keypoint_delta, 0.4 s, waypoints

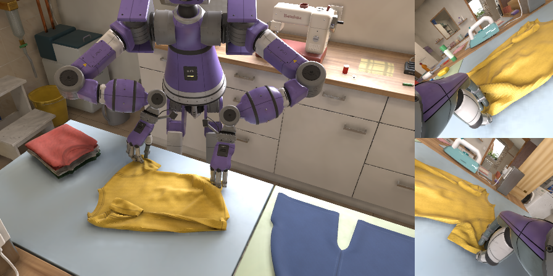R -235 834 964, -3 100 -5, -60 -6 -80, 12, tips 14 31 125, 21 58 125, 4 57 126, -13 56 122. L 32 834 845, -1 100 -6, 22 6 97, 15, tips 15 -30 125, 21 -60 125, 4 -59 125, -13 -58 122. Base. Camera 850, 0 61 79, 100 0 0

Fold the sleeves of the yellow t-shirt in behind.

R499502500492499490506501508t500510499i500491499m500490499r500492500 L500502500497500485504501513t500491499i500508500m500508500r500509500 B500500500
